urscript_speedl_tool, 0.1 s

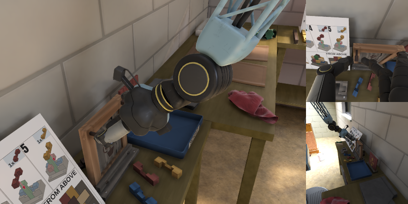R -112 373 488, -71 64 30, 39 0 92, 24, tips 0 -24 176, 30 118 163, 0 22 178, -30 120 161. Camera 603, -1 52 85, 100 1 0

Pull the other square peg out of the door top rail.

speedl(in_tool([0.040, 0.090, -0.059, 0.00, 0.00, 0.00]), a=5)
rq_move(214)
set_thumb([0.000, 0.000, 0.000])
set_index([0.000, 0.011, -0.019])
set_middle([0.000, 0.000, 0.000])
set_ring([0.000, -0.018, 0.015])
